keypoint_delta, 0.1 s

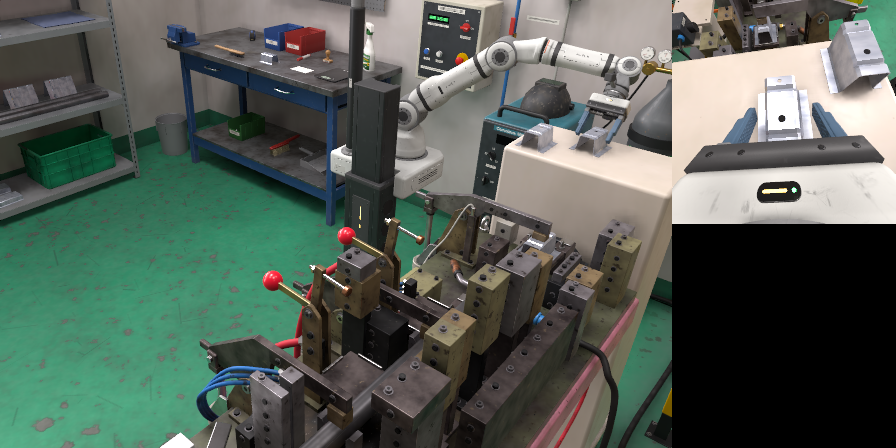R 772 660 1650, -48 70 -52, -73 1 68, 80. Base. Camera 1933, 1 51 86, 100 -2 0

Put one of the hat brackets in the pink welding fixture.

R500516495501499501500499501 B500500500
